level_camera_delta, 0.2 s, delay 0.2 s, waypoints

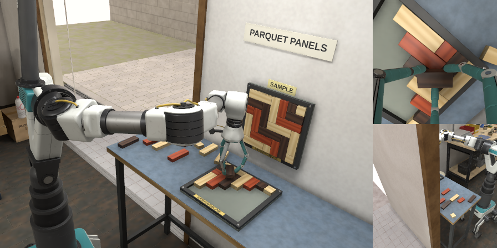R 203 737 1052, 0 100 0, 58 0 81, 42, tips 0 -26 199, 23 13 199, -26 15 200. Base. Camera 797, 2 46 89, 100 -5 0

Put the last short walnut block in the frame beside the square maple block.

R570500420500434499485t500503500i495502500m508495498 B500500500
